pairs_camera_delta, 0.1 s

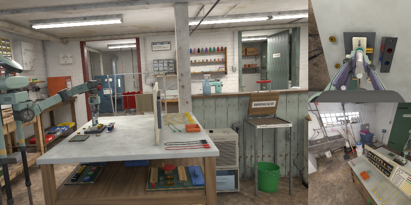R -472 102 1943, 6 99 14, 100 -5 -4, 18. Base. Camera 1316, -6 -99 -13

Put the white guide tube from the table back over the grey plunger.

position x=+0 y=+5 z=+1 rotation rx=-0.1 ry=+0.0 rz=+0.0 grip=-4
